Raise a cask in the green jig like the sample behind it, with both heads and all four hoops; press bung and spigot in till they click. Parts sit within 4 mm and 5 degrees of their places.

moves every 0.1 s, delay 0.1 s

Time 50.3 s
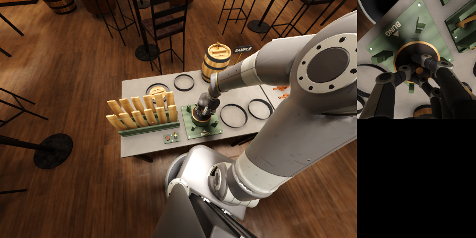C565 R541669339493600504413492549014t500486676i530496673m500523679r470496673e554523275

R503524496502500504500
R502524498
R501519500
R500511500
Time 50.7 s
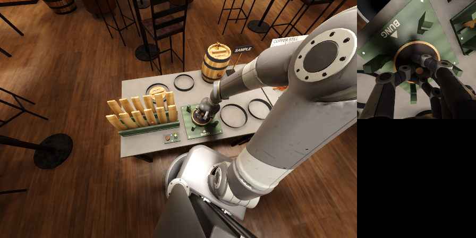C565 R542678338489599506413488548014t500486676i530496673m500523679r470496673e557526281

R500505500t500510496m500480493
Rt500504499m500493498
R500500500t500499500i500501500m500501500r500501500
R500501500t500498500i500503500m500502500r500503500
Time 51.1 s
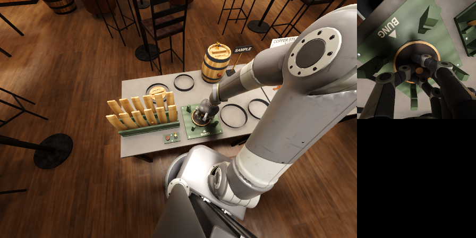C565 R542682338489599506413488548015t500486676i530496673m500524679r470496673e558528284

Rt500496499i500504500m500503499r500504500
Rt500496500i500505501m500503500r500505501
Rt500487500i500521503m500510499r500521503
Rt500481500i500528504m500514499r500528504
